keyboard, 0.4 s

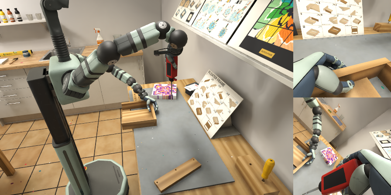R 85 343 830, -3 99 15, -5 -16 99, 25, tips -17 18 97, 18 51 103, 5 61 105, -13 61 102. L -6 766 1061, 3 62 -79, -99 -10 -12, 25, tips 13 -20 104, 18 -58 105, 4 -57 105, -11 -57 102. Base. Camera 816, -3 53 85, 100 7 0

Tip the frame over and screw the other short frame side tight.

R> x15 L> x11 thumb 0 -4 0 index 0 5 0 middle 0 3 0
